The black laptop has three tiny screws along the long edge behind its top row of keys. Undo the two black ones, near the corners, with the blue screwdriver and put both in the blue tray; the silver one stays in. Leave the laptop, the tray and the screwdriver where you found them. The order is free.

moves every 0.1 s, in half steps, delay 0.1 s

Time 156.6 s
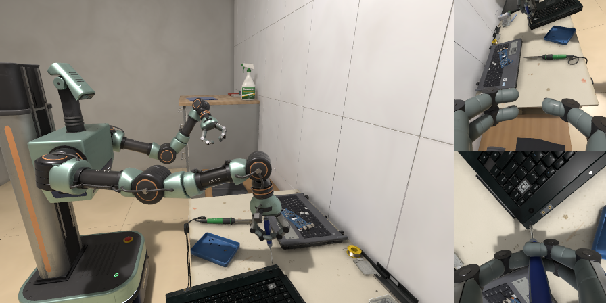C518 R534614399519598493412520543000t500492628i512501627m488512633e446575413 L491574528536566434408536485026t500522630i512479631m488479631e421598558

R503496493515584491500
R505494492519602488500
R503494489519608488500
R501494490518610487500
R498496489518612487500
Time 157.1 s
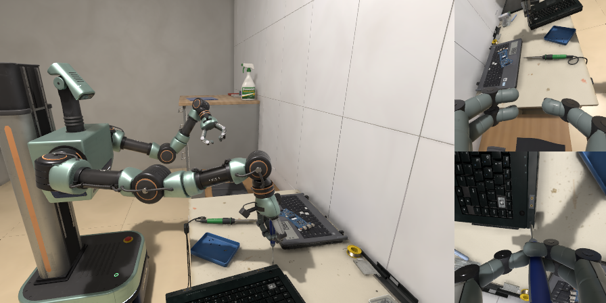C518 R536613396522597490482514597000t500492628i512501627m488512633e446574413 L491574528536566434408536485026t500522630i512479631m488479631e421598558

R495498489519612486500
R494496490519612486500
R491498489520612487500
R488498491520610487500
R486498492520612487500
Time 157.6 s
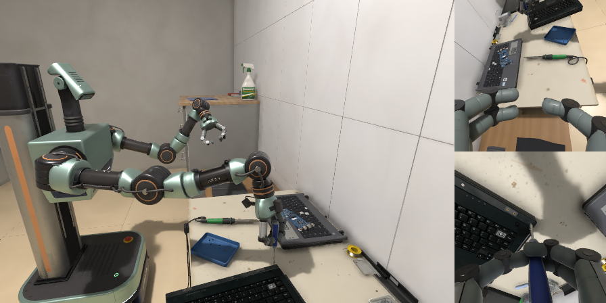C518 R535613394521597485569496573000t500492628i512501627m488512633e446575413 L491574528536566434408536485026t500522630i512479631m488479631e421598558

R485498495519610488500
R485498498519610488500
R485498502518610487500
R485500502518610487500
R484500505520610487500
